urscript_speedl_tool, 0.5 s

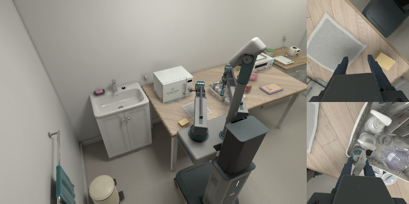R 711 1206 1649, 0 100 -1, 75 1 67, 26. L 381 1205 1381, 0 100 -1, -36 -1 -93, 50. Camera 2139, -3 64 77, 100 4 0

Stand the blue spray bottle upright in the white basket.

speedl(in_tool([0.001, 0.000, 0.086, 0.00, 0.00, 0.00]), a=5) # right
rq_move(191) # right
speedl(in_tool([0.001, 0.001, 0.085, 0.00, 0.00, 0.00]), a=5) # left
rq_move(96) # left
